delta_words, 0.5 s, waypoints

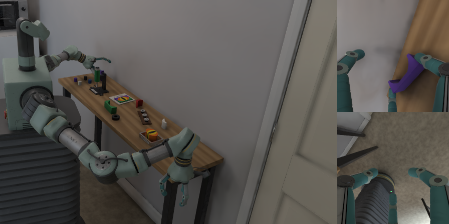R 129 877 1053, -2 100 3, -60 1 -80, 70, tips 0 -43 147, 38 22 147, -37 22 147. L -332 909 2284, 82 51 27, 2 43 -90, 110, tips 0 57 145, 61 -35 146, -54 -33 146. Base. Camera 971, 5 46 89, 99 -11 0

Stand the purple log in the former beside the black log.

R right 0 tipaway 0 open 1t500500500i499500500m500500500 L left 1 up 36 close 15t500489500i500500500m513515500 B500500500
